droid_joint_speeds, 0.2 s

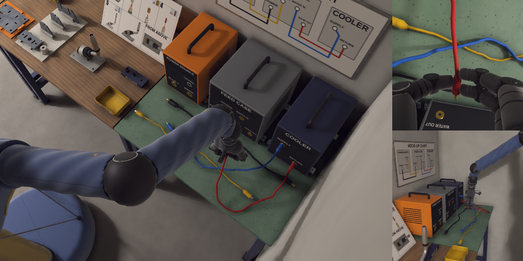R joints 8 119 -46 97 -44 22 16, 435 -922 902, 10 -1 -99, 20 98 1, 8, tips 0 -18 159, 15 11 161, -15 14 160. Torso joints 640. Base. Camera -156 -974 2281, 43 13 -90, 28 -96 -1

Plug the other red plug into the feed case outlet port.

[-0.21, -0.23, 0.25, -0.31, -0.14, -0.03, 0.14, 1.00, 0.000, 0.000, 0.000, 0.000, 0.000, 0.000, 0.000, 0.000, 0.000, 0.000, 0.000, 0.000, 0.00]
